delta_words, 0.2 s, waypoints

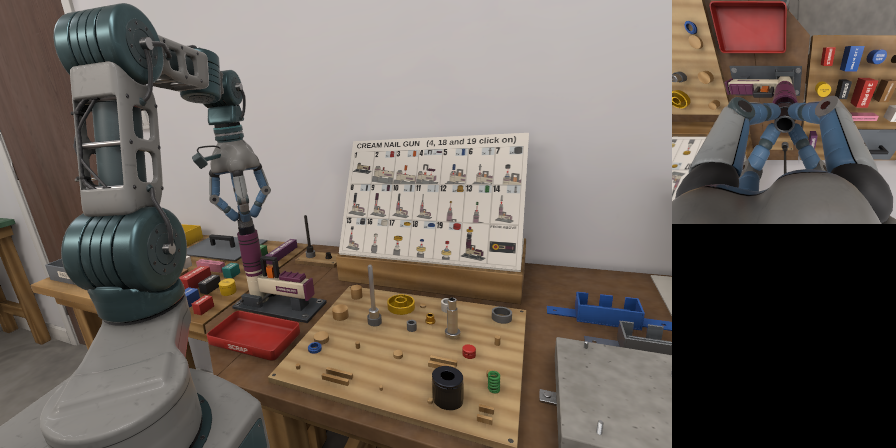R -231 227 834, 0 100 0, -32 0 95, 23, tips 0 -20 158, 21 0 157, 0 22 158, -21 0 157. Base. Camera 446, -3 31 95, 99 11 0

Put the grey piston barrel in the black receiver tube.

R down 1 tipaway 0 close 14t500503500i497501499m500496499r503500499 B500500500
